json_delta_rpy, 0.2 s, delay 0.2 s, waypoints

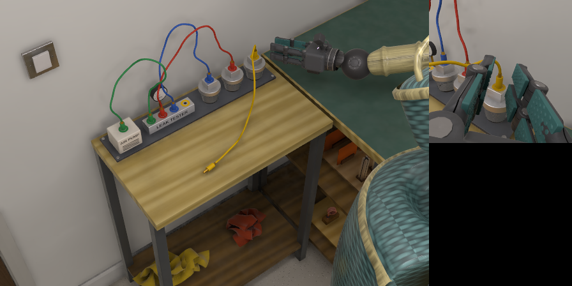R 854 -27 139, 67 74 -10, 72 -67 -20, 26. Camera -449 558 1389, 62 -18 -76, -31 -95 -2

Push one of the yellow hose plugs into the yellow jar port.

{"arm": {"position": {"x": -28.4, "y": 32.7, "z": -1.7}, "rotation": {"roll": 1.9, "pitch": 17.8, "yaw": 0.9}, "grip": 0.22}}
